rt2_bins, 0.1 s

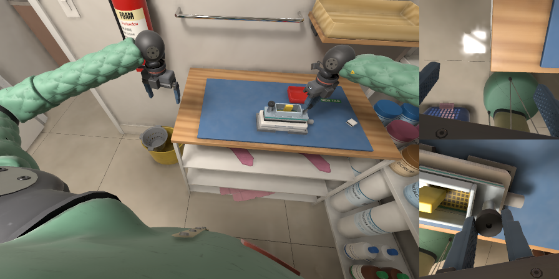R 786 -226 152, 0 0 -100, 61 -79 0, 29. L 608 360 197, 0 0 -100, 0 -100 0, 110. Base. Camera 132 23 695, 54 17 -82, 29 -96 0

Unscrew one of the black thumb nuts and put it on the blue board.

0 128 128 128 128 128 129 163 128 128 128 128 128 128 0 128 128 128
